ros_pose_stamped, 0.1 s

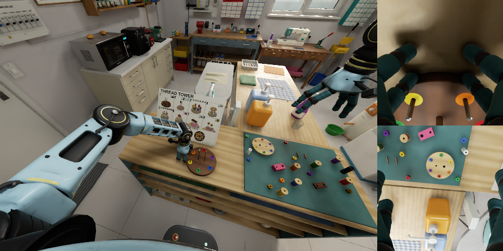R 540 -365 410, 0 0 -100, 0 100 0, 112, tips 19 -66 131, 19 66 131, -19 66 131, -19 -66 131. L 502 106 17, 0 1 -100, 99 -14 0, 48, tips 19 32 131, 19 -32 131, -19 -34 131, -19 35 131. Base. Head 10 47. Camera 134 18 689, 67 11 -74, 17 -99 0
right_pose: {position: {x: 0.5401, y: -0.3654, z: 0.4100}, orientation: {x: 0.000, y: -1.000, z: 0.002, w: 0.001}}
right_gripper: {position: 0.1117}
right_thumb: {thumb_x: 0.0186, thumb_y: -0.0659, thumb_z: 0.1311}
right_index: {index_x: 0.0186, index_y: 0.0657, index_z: 0.1312}
right_middle: {middle_x: -0.0186, middle_y: 0.0657, middle_z: 0.1312}
right_ring: {ring_x: -0.0186, ring_y: -0.0657, ring_z: 0.1312}
left_pose: {position: {x: 0.5022, y: 0.1062, z: 0.0173}, orientation: {x: -0.756, y: -0.655, z: -0.003, w: 0.003}}
left_gripper: {position: 0.0480}
left_thumb: {thumb_x: 0.0186, thumb_y: 0.0319, thumb_z: 0.1312}
left_index: {index_x: 0.0186, index_y: -0.0323, index_z: 0.1311}
left_middle: {middle_x: -0.0186, middle_y: -0.0344, middle_z: 0.1312}
left_ring: {ring_x: -0.0186, ring_y: 0.0345, ring_z: 0.1312}
base: {forward: 0.0000, left: 0.0000, turn_left: 0.000}
head: {pan: 0.172, tilt: 0.823}

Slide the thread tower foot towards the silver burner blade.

right_pose: {position: {x: 0.5399, y: -0.3677, z: 0.4093}, orientation: {x: 0.000, y: -1.000, z: 0.001, w: 0.000}}
left_pose: {position: {x: 0.4938, y: 0.0522, z: 0.0174}, orientation: {x: -0.757, y: -0.654, z: 0.000, w: -0.001}}
left_gripper: {position: 0.0479}
left_thumb: {thumb_x: 0.0186, thumb_y: 0.0321, thumb_z: 0.1312}
left_index: {index_x: 0.0186, index_y: -0.0324, index_z: 0.1313}
left_middle: {middle_x: -0.0186, middle_y: -0.0254, middle_z: 0.1302}
left_ring: {ring_x: -0.0186, ring_y: 0.0255, ring_z: 0.1302}
